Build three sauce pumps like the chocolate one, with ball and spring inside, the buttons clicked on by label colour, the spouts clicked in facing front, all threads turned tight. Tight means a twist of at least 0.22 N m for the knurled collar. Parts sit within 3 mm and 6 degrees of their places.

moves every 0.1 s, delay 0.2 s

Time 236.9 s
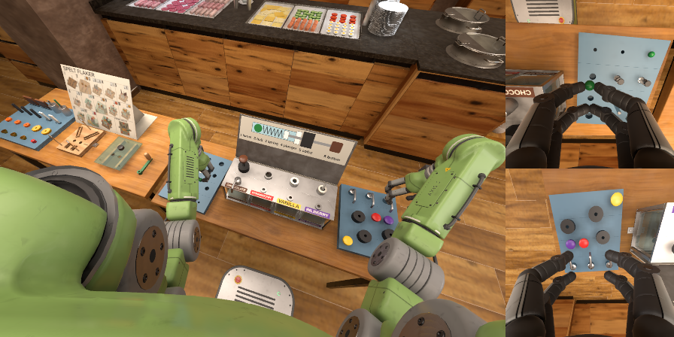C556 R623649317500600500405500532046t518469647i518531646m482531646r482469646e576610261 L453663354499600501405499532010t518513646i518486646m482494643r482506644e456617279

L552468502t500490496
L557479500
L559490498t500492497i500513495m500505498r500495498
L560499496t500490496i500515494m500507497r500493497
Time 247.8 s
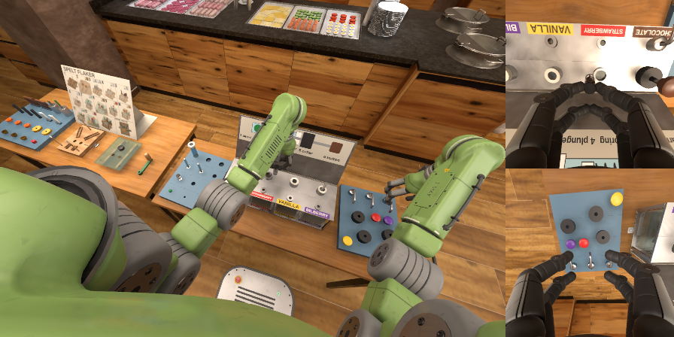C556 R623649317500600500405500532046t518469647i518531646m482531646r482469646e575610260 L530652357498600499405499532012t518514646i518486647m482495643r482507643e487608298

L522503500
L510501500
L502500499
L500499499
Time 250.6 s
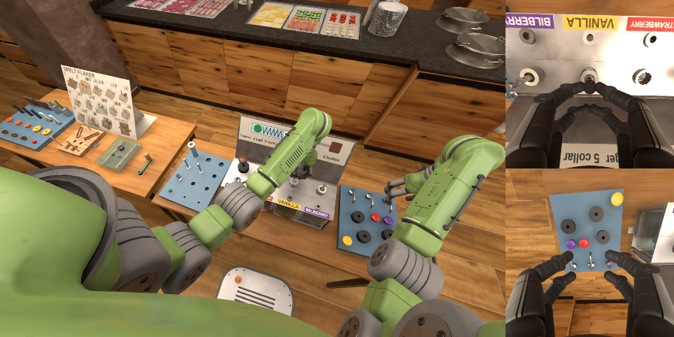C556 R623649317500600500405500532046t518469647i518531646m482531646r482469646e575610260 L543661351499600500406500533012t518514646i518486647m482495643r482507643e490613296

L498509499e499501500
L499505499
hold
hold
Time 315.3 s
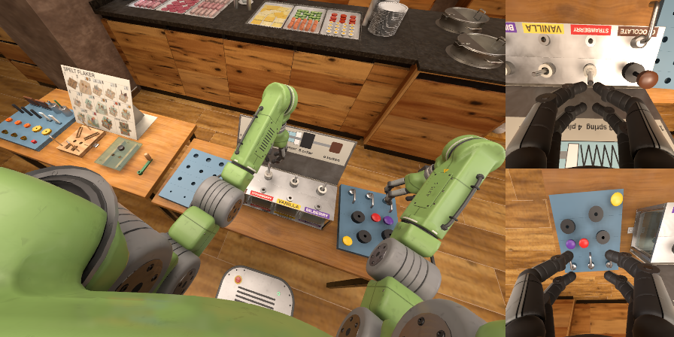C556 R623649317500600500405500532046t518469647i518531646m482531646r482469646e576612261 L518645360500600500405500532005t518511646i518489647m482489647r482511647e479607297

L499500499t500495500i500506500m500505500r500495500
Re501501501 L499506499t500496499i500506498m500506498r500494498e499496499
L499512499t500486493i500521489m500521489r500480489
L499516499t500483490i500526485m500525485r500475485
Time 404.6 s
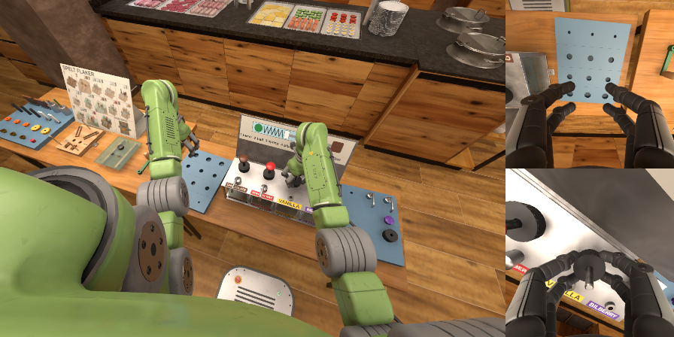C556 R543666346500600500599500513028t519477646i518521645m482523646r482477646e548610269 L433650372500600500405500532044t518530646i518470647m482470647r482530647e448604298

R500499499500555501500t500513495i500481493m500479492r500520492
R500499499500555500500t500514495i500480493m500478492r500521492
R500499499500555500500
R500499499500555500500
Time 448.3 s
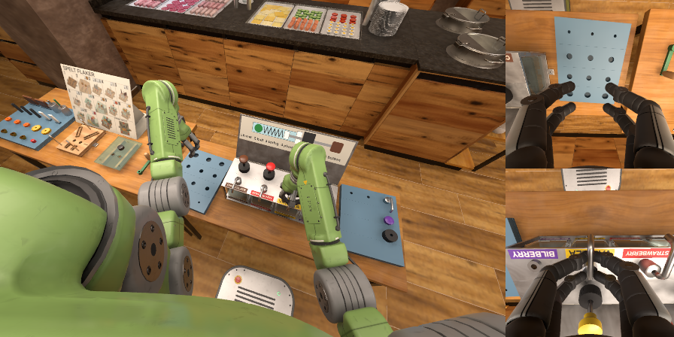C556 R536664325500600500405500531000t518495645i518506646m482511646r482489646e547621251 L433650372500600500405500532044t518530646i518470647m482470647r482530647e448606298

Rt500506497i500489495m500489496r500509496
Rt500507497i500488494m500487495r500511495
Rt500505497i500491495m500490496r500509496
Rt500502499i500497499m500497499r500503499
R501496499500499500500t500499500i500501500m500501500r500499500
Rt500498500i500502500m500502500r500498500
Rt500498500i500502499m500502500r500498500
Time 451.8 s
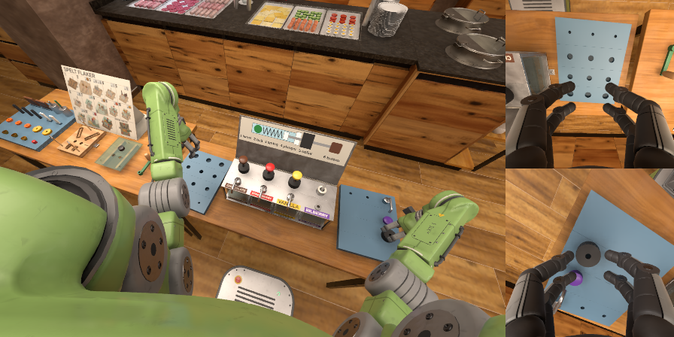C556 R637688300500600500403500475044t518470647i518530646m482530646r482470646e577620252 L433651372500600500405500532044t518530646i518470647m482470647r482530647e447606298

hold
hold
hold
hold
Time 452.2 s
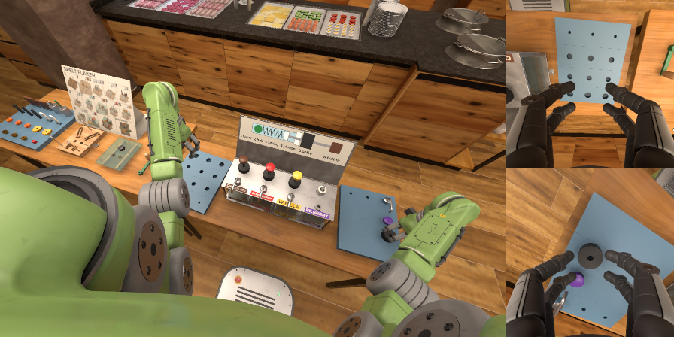C556 R638688300500600500403500475044t518470647i518530646m482530646r482470646e577620252 L433651372500600500405500532044t518530646i518470647m482470647r482530647e447606298

R499500499
hold
R499499499
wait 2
R499507499
R499515500
R499518500
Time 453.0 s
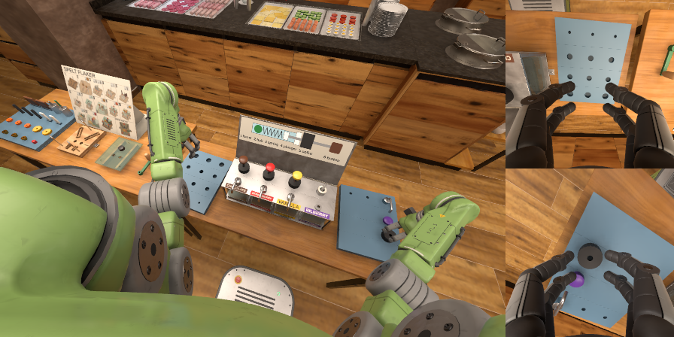C556 R638689300500600500403500475044t518470647i518530646m482530646r482470646e577621252 L433651372500600500405500532044t518530646i518470647m482470647r482530647e448606298

R500515500
R500511499
R500506499
hold
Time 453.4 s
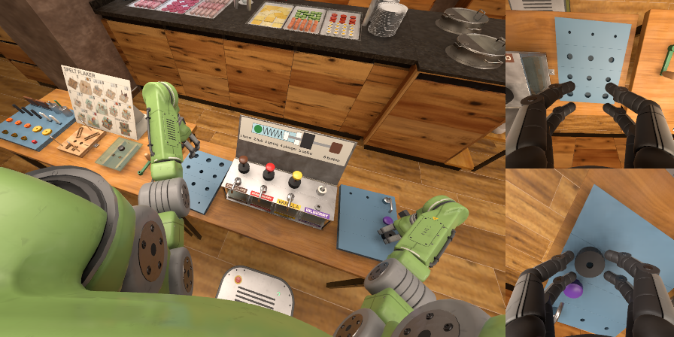C556 R637696300500600500403500475044t518470647i518530646m482530646r482470646e577623252 L433651372500600500405500532044t518530646i518470647m482470647r482530647e447606298

hold
hold
R499499499500499500500t500506500i500495500m500495500r500505500
Rt500512500i500489500m500489500r500510500
R500500499i500489500m500489500r500511500
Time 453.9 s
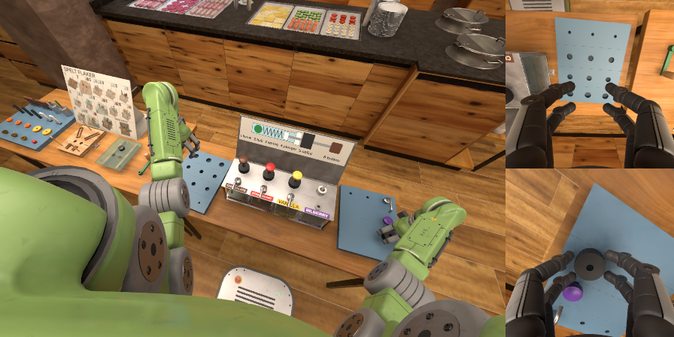C556 R637697300500600500403500474044t518470647i518530646m482530646r482470646e578623252 L433651372500600500405500532044t518530646i518470647m482470647r482530647e448606298

Rt500503499i500495499m500494499r500505499
Rt500509496i500486495m500487495r500512496
Rt500514494i500479492m500480492r500518493
Rt500511496i500485495m500485495r500514495
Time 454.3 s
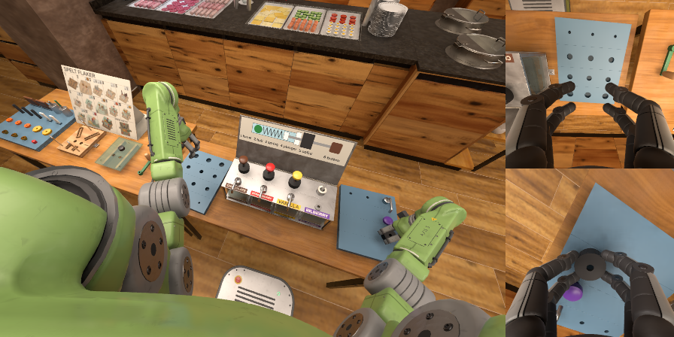C556 R637697300500600500404500474032t519476647i518524647m482524647r482476646e578623252 L433651372500600500405500532044t518530646i518470647m482470647r482530647e448606298

R499497499
R497489500500496500500
R493479501500489500500
R485469504500476500500
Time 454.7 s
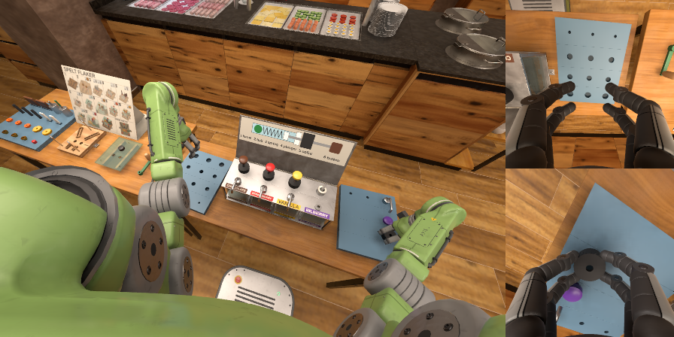C556 R637696300500600500404500473029t519477646i518523646m482522646r482477646e577623252 L433651372500600500405500532044t518530646i518470647m482470647r482530647e447606298

R477462506500464500500t499511496i500484495m500486495r500515495
R474458507500458500500t499513495i500482493m500483494r500517494
R473458508500456500500t499514495i500479492m500481493r500520493
R473459508499455501500t499515494i500478492m500480492r500521492
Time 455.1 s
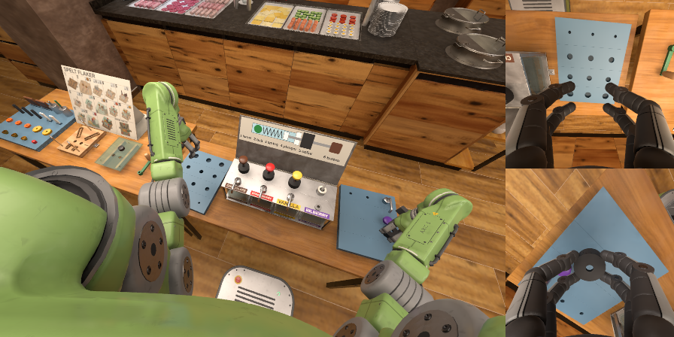C556 R630682302501600500423501436029t519478646i518523646m482522646r482477646e571618250 L433651372500600500405500532044t518530646i518470647m482470647r482530647e447606298

R473459507499455501500i500479492e490485499
R472461508500455501500e491492500
R470465509500455501500e492495501
R466471511499455501500e492497502
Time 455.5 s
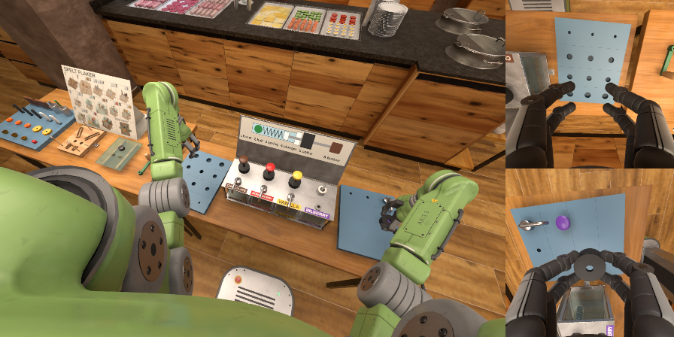C556 R618664306501600500479500402028t519478646i518522646m482522645r482478646e566612248 L433651372500600500405500532044t518530646i518470647m482470647r482530647e448606298

R463477512499455501500e491498503
R460485514500456501500e490499502
R457491515500456501500e489499501
R455496516500455500500e489501502
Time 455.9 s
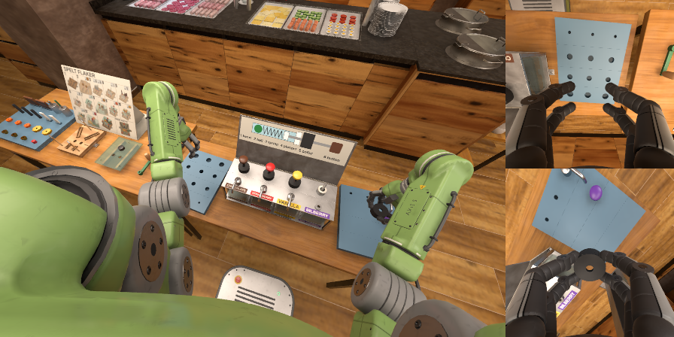C556 R603652311501600500545500411028t519478646i518522646m482522645r482478646e562611249 L433651372500600500405500532044t518530646i518470647m482470647r482530647e448606298

R454498517500455500500e490500503
R456499520500456501500e492498508
R459500522500458501500
R467500521500464501500
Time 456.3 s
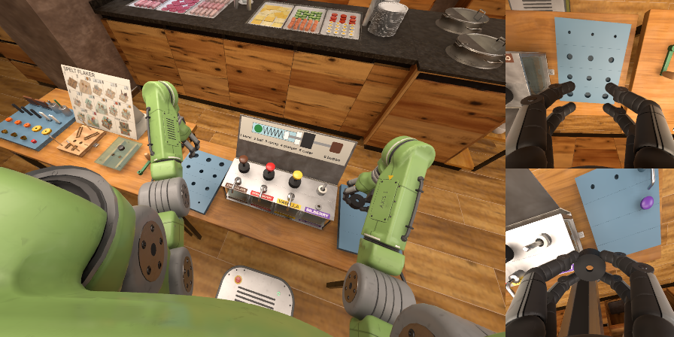C556 R583650319501600500591499459028t519478646i518522646m482522645r482478646e557610250 L433651372500600500405500532044t518530646i518470647m482470647r482530647e448606298

R477499518500472501500
R487499512501483501500
R494500505501492501500
Rt499509497i501486495m501488496r501514495
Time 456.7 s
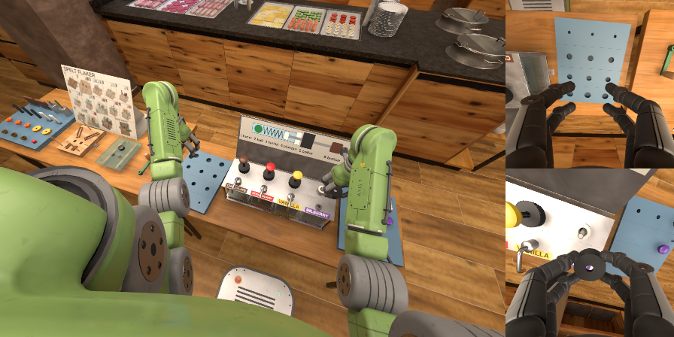C556 R571651328500600499600500508028t519478646i518522646m482522645r482478646e556608255 L433651372500600500405500532044t518530646i518470647m482470647r482530647e448606298

R500499499
R500499499500500500500r501514495
Rm501487496r501514495
hold
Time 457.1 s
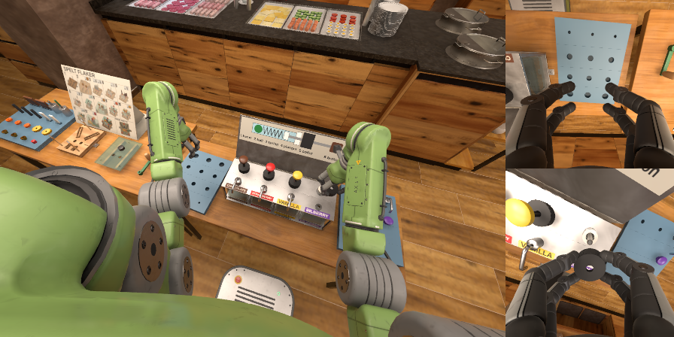C556 R569651329500600500599500512029t519478646i518523646m482522645r482478646e555608256 L433651372500600500405500532044t518530646i518470647m482470647r482530647e448606298

hold
hold
R502499498
R502499497
hold
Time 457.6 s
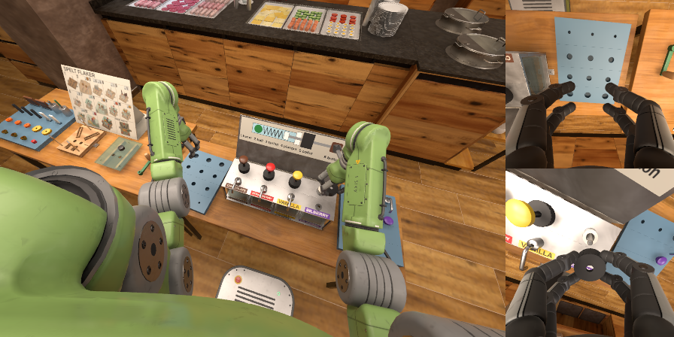C556 R569651329500600500599500512029t519478646i518523646m482522645r482478646e555608256 L433651372500600500405500532044t518530646i518470647m482470647r482530647e448606298

hold
hold
R499501508
R498502517
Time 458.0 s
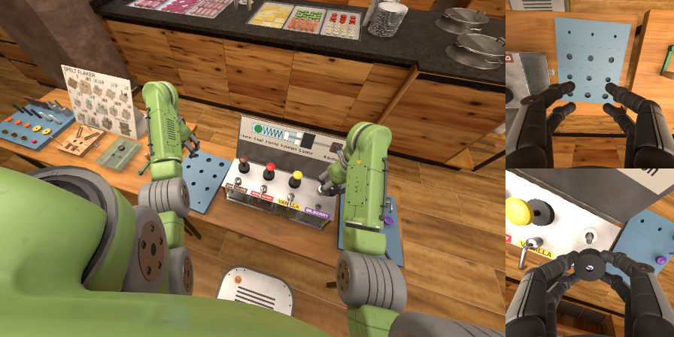C556 R570651329500600500599500512029t519478646i518523646m482522645r482478646e555608255 L433651372500600500405500532044t518530646i518470647m482470647r482530647e448606298

R498505519
R498509515t500511496i501483494m501484495r501517494
R498511508t500513496i501481493m501482494r501519493e500503507
R499510501t500515495i501479492m501480493r501521492e500502501
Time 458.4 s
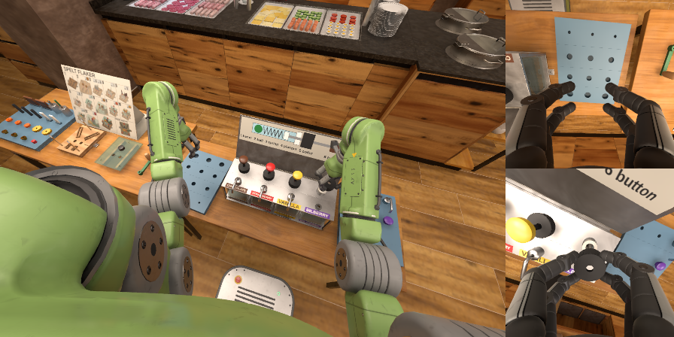C556 R569653336500600499599500512029t519478646i518523646m482522645r482478646e556608262 L433651372500600500405500532044t518530646i518470647m482470647r482530647e448606298

R500509498t499509497i501486495m501487496r501514495e500503498
R501508497m501488496r501514495
R501506498i501486495m501488496r501514495
R500504500i501486495m501487496r501514495
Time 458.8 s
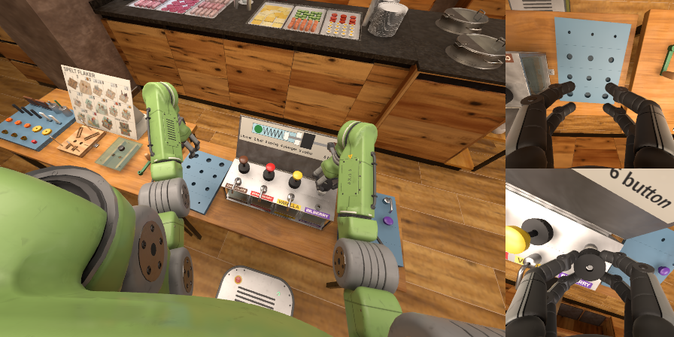C556 R568658337500600500599500512029t519478646i518523646m482522645r482478646e556610262 L433651372500600500405500532044t518530646i518470647m482470647r482530647e448606298

R500502500
hold
hold
hold
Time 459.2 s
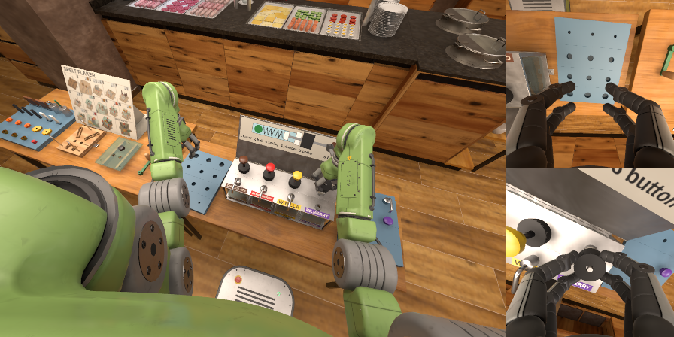C556 R568659337500600500599500512029t519478646i518523645m482522645r482478646e556611262 L433651372500600500405500532044t518530646i518470647m482470647r482530647e448606298

R501506499
R501512499500499500500
R501512499500493500500
R500509499501487500500
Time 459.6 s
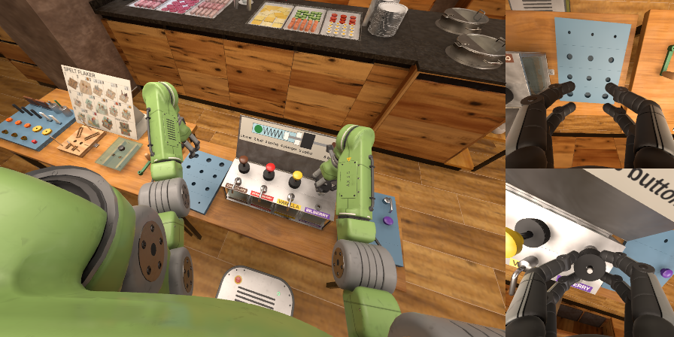C556 R569662337500600500599500513029t519478646i518523645m482522645r482478646e556612262 L433651372500600500405500532044t518530646i518470647m482470647r482530647e448606298

R500508499501484500500
R500508499500484500500
R500507498500490500500
R500504498500496500500
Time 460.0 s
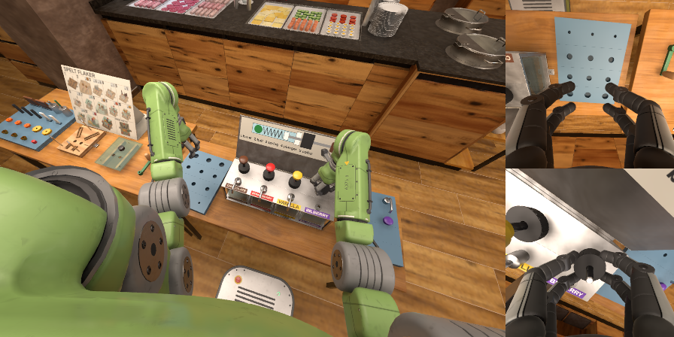C556 R568666337500600500594500534029t519478646i518523645m482522645r482478646e556613262 L433651372500600500405500532044t518530646i518470647m482470647r482530647e448606298

R501502499
R501502499t499511497i501483495m501485496r501516494
Rt499512496i501481493m501482494r501519492
Rt499514495i501479492m501480493r501522491
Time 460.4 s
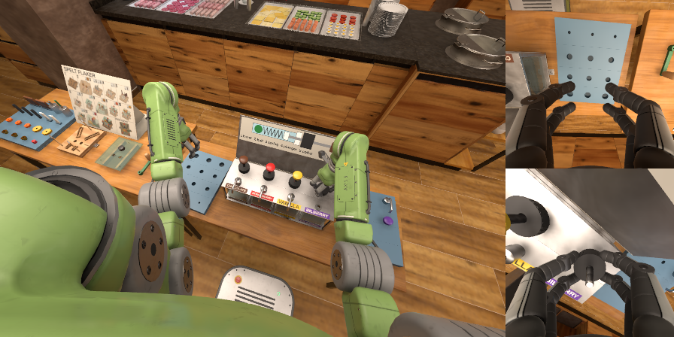C556 R569668337500600500593500538028t519478646i518523645m482522645r482478645e556613262 L433651372500600500405500532044t518530646i518470647m482470647r482530647e448606298

R500500499501503500500i501479492m501480493r501521491
R500500499501518500500i501479492m501480493r501521491
R500499499500534500500i501479492m501480493r501521492
R500499499500546500500t500511497i501482494m501483495r501517494
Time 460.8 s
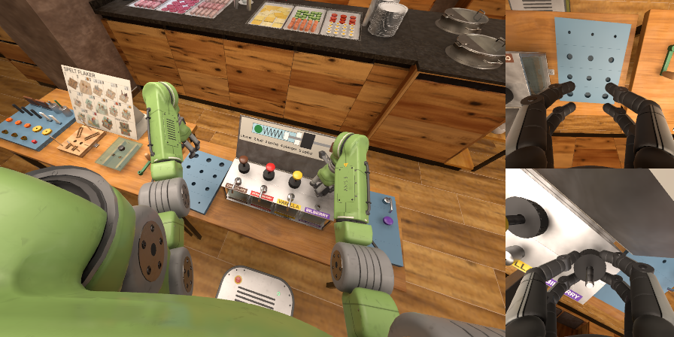C556 R569668337500600500596500526028t519479645i518522645m482522645r482478645e556614261 L433651372500600500405500532044t518530646i518470647m482470647r482530647e448606298

R500500499500552500500t500512496i501480493m501481494r501520493
R500500499500555500500t499513496i501479492m501480493r501521492
R500500499500556500500i501478492m501480493r501521492
R500500499500555500500i501478491m501480493r501521491
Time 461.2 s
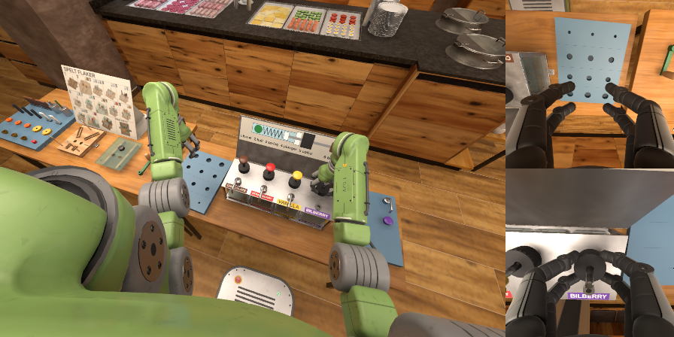C556 R568668337500600500588500453028t519479645i518522646m482522645r482478645e556617262 L433651372500600500405500532044t518530646i518470647m482470647r482530647e448606298

R500499499500555500500
R500499499500555500500i501479491m501480493r501521491
R500500499500555500500i501478491m501480493r501521491
R500499499500556500500i501479491m501480493r501521491
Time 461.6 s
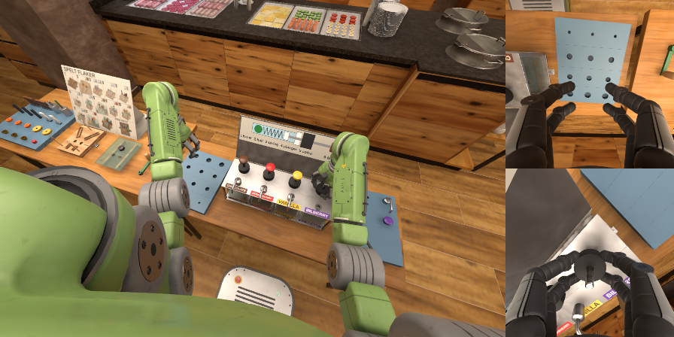C556 R568668337500600500524500403028t519479645i518522646m482522645r482479645e556621262 L433651372500600500405500532044t518530646i518470647m482470647r482530647e448606298

R500499499500555500500i501479492m501480494r501521492
R500500499500555500500i501479491m501480493r501521491
R500499499500555500500i501479491m501480493r501521491
R500499499500555500500i501478491m501480493r501521491
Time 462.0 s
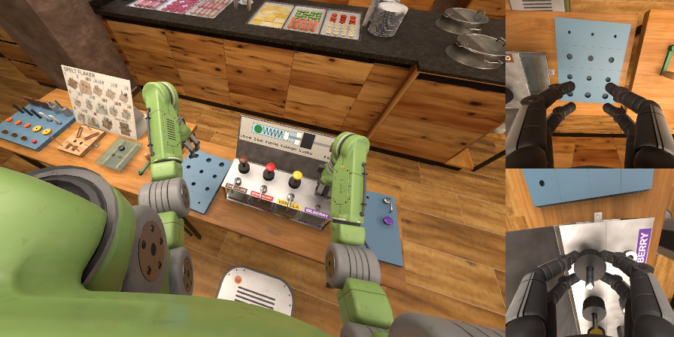C556 R568668337500600500444500417028t519479646i518522646m482522645r482479645e556625263 L433651372500600500405500532044t518530646i518470647m482470647r482530647e448606298

R500499499500555500500i501479491m501480493r501521491
R500499499500555500500i501479492m501480494r501521492
R500499499500555500500i501479491m501480493r501521491
R500499499500555501500i501479491m501480493r501521491e501503503
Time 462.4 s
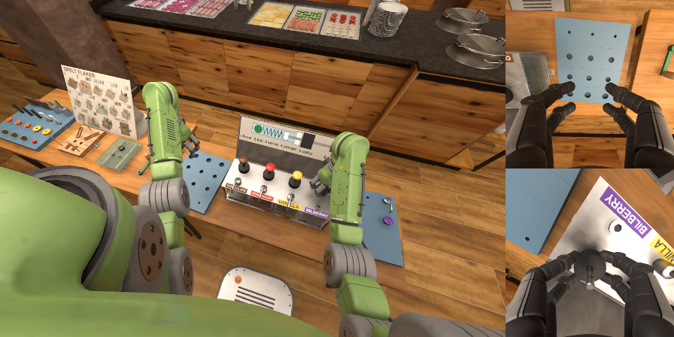C556 R569668337500600500401500486028t519478646i518522646m482522645r482478645e556628264 L433651372500600500405500532044t518530646i518470647m482470647r482530647e448606298

R500499499500555501500i501479491m501480493r501521491e501500502
R500499499500555500500i501479491m501480493r501521491
R500499499500556500500i501479491m501480493r501521491e500500502
R500499499500556500500i501479491m501480493r501521491e501498501
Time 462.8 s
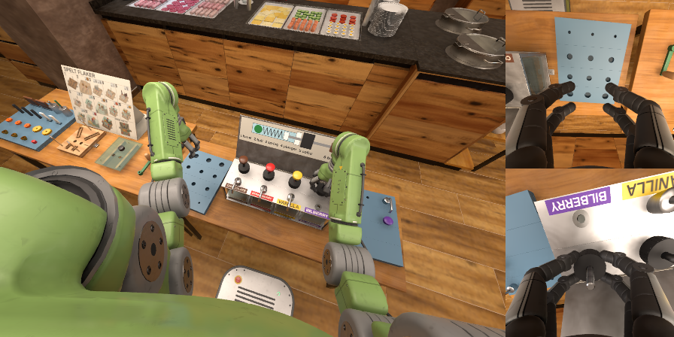C556 R569668337500600500423500564028t519478646i518522645m482522645r482478645e556630265 L433651372500600500405500532044t518530646i518470647m482470647r482530647e448606298

R500499499501555500500i501479492m501480494r501521492e501499501
R500499499501555500500i501479492m501480494r501521492e501500501
R500499499500555500500i501479491m501480493r501521491e500500502
R500499499500555500500i501479491m501480493r501521491
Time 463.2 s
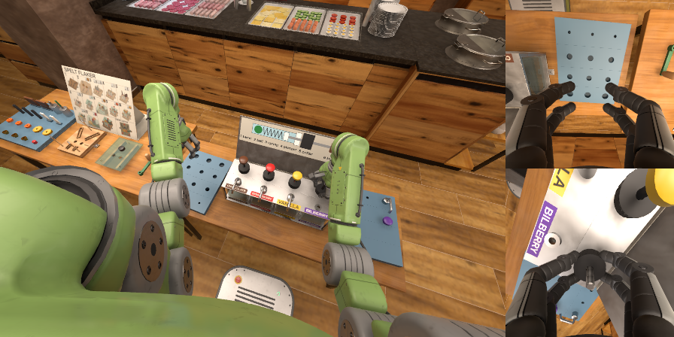C556 R569669337500600500497500600028t519478646i518522645m482522645r482478645e556630265 L433652372500600500405500532044t518530646i518470647m482470647r482530647e448607298

R500499499501555500500i501479491m501480493r501521491e500503503
R500499499501552500500i501479491m501480493r501521491
R500499499500546500500i501479491m501480493r501521491
R500499499500532500500i501479491m501480493r501521491
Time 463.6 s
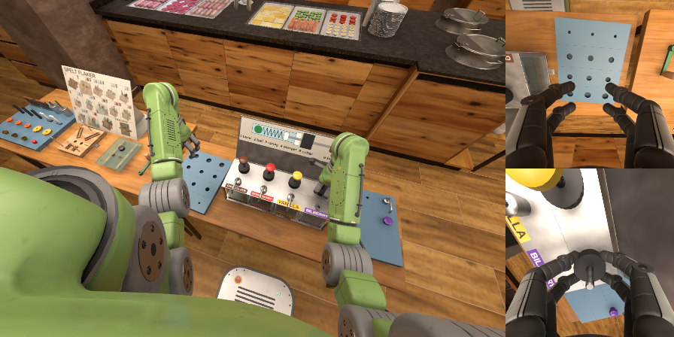C556 R568669337500600500571500570028t519478646i518522645m482522645r482478645e556631265 L433652372500600500405500532044t518530646i518470647m482470647r482530647e448607298

R500499499501518500500i501479491m501480493r501521491
R500499499501508500500t499511497i501482494m501484495r501518494
Rt499509498i501485495m501486496r501515495
Rt499511497i501482494m501484495r501518494
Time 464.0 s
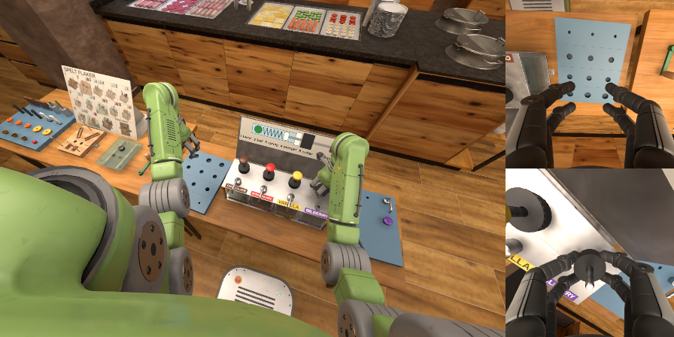C556 R568669337500600500590500543028t519478646i518522645m482522645r482478645e556633265 L433652372500600500405500532044t518530646i518470647m482470647r482530647e448607298

Rt499508498i501486495m501487497r501514495
Rt500506498i501489496m501490497r501511496
Rt500502499i500496499m500497499r500504499
Rt500499500i500501500m500501500r500499500
Rt500499500i500501500
Rt500498500i500502500m500501500r500499500
Rt500498500i500502500m500502500r500498500
R500500499500497500500t500497500m500502500r500498500
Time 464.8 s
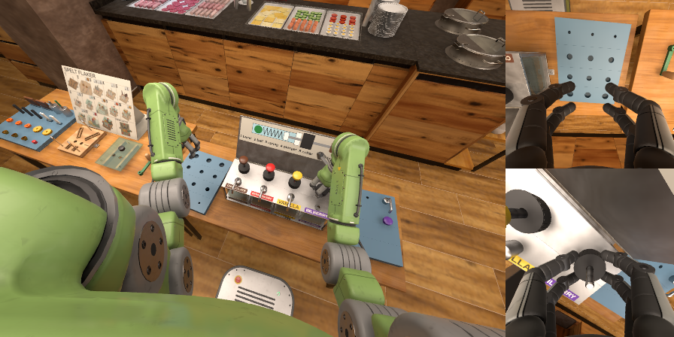C556 R569668337500600500590500543032t519476646i518525646m482524646r482476646e556633265 L433652372500600500405500532044t518530646i518470647m482470647r482530647e448607298

R500500499500482500500m500502500r500498500
R500499499500466500500t500499500r500499500
R501499499500454500500r500501500
R501499499500448500500i500501500r500500501
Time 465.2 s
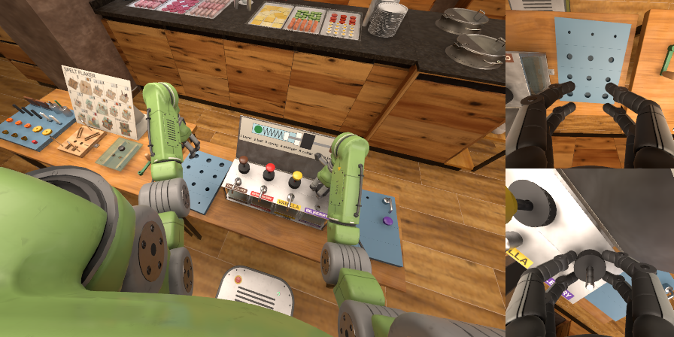C556 R568669337500600500575500566037t519473646i518526646m482526646r482474646e556632265 L433652372500600500405500532044t518530646i518470647m482470647r482530647e448607298

R500499498500445500500t500499500r500499500
R500499499500444500500i500501500m500501500r500499500
R501500499500445500500
R501500499500445500500i500501500r500499500
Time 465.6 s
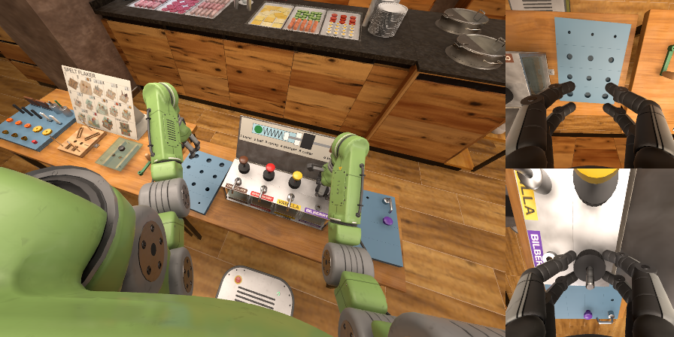C556 R568668337500600500504500600038t519473646i518527646m482527646r482473646e556629264 L433652372500600500405500532044t518530646i518470647m482470647r482530647e448607298

R500499499500445500500
R500499499500445500500
R500499498500445500500
R500499498500446500500
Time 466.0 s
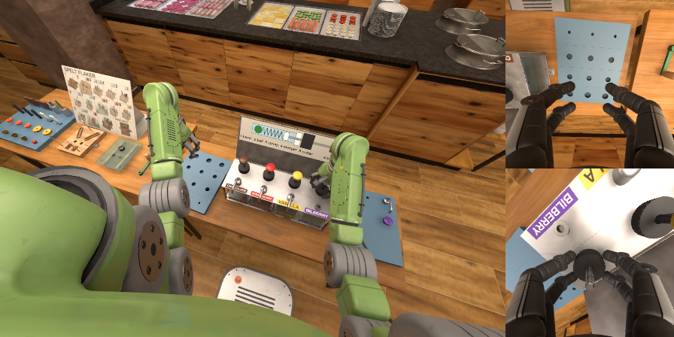C556 R568668337500600500428500569039t519472646i518528646m482527646r482473646e556626264 L433652372500600500405500532044t518530646i518470647m482470647r482530647e448607298

R501500499500446500500m500501501
R501500499500445500500
R500499499500445500500
R500499499500445500500
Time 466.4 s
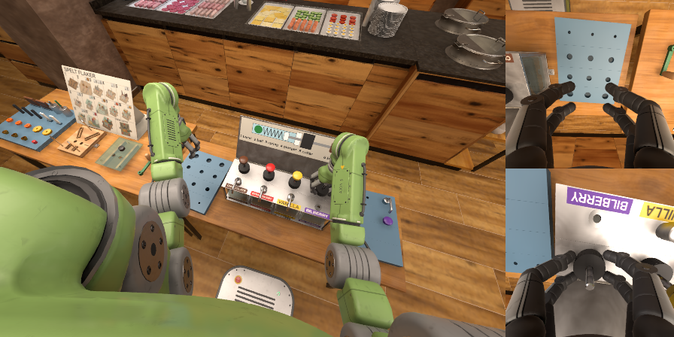C556 R569669337500600500400500494039t519472646i518528646m482528647r482472646e556623263 L433652372500600500405500532044t518530646i518470647m482470647r482530647e448607298

R500500499500445500500
R500499499501445500500
R501499498501445500500
R501499498500445500500
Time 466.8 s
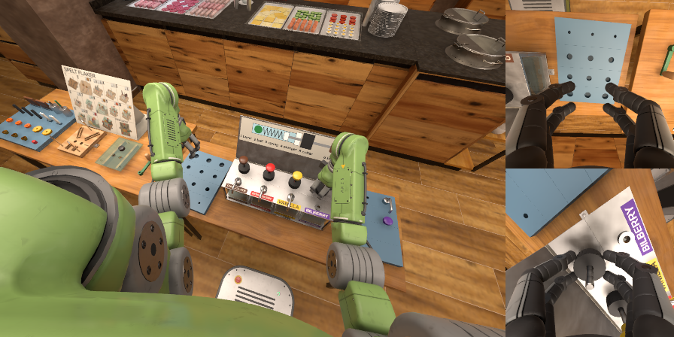C556 R568669337500600500438500421039t519472646i518528646m482529647r482472646e556620262 L433652372500600500405500532044t518530646i518470647m482470647r482530647e448607298

R500499499500445500500
R500500499500445500500
R501500499500445500500
R500499499500445500500
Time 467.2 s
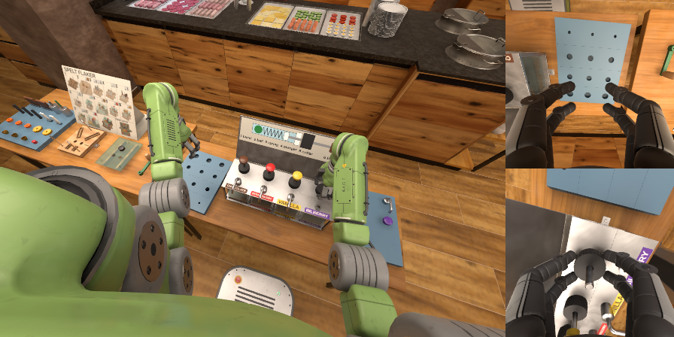C556 R569669337500600500517500401039t519472646i518528646m482529647r482472646e556616262 L433652372500600500405500532044t518530646i518470647m482470647r482530647e448607298

R500499499501445500500
R500499498501445500500
R501499498500445500500
R501500499500445500500
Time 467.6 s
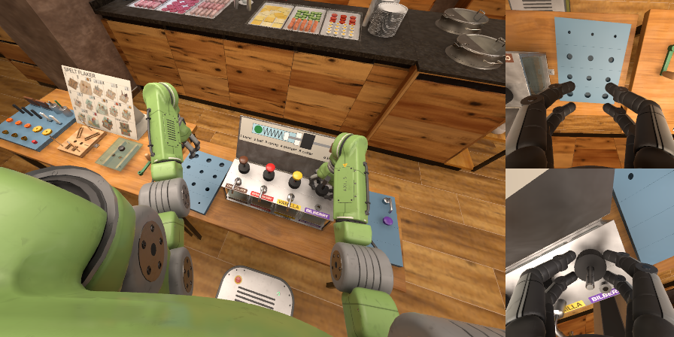C556 R568668337500600500585500447039t519472646i518528646m482528647r482472646e556613261 L433652372500600500405500532044t518530646i518470647m482470647r482530647e448607298

R500500499500448500500
R500499499500454500500
R501499499500468500500
R501499499500482500500
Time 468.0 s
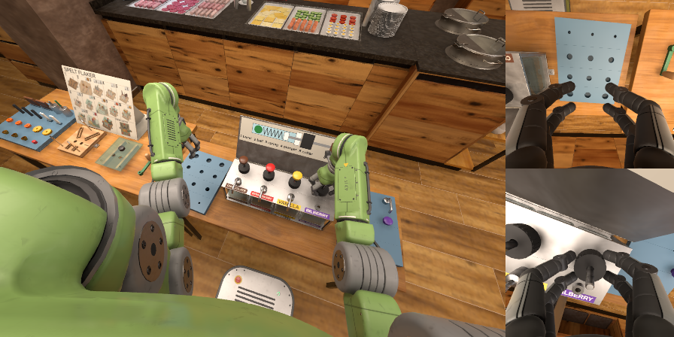C556 R568668337500600500598500522039t519472646i518528646m482528647r482472646e556610261 L433652372500600500405500532044t518530646i518470647m482470647r482530647e448607298

R500499499500492500500
hold
hold
Rt500502501i500498501m500497500r500502501
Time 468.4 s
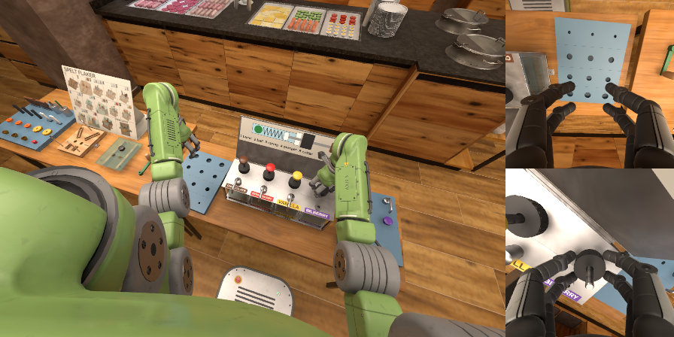C556 R568668337500600500593500538039t519472646i518528646m482528647r482472646e556609261 L433652372500600500405500532044t518530646i518470647m482470647r482530647e448607298

Rt500507501i500492501m500494500r500507501
Ri500495500r500509500
Rt500506500i500494500m500494500r500506500
Rt500504498i500494498m500494498r500506498
Rt500510496i500484495m500485495r500515495
